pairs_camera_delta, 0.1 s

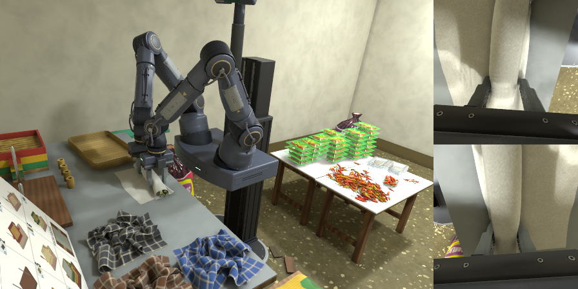R -294 101 1233, -7 92 39, -83 16 -54, 31. L -223 140 1135, -7 92 39, 83 -16 53, 46. Base. Camera 1390, 7 -92 -39

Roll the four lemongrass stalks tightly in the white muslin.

R: position x=+1 y=+0 z=+0 grip=-1 | L: position x=+3 y=-30 z=-13 | base forward=+0 left=+0 turn_left=+0.0
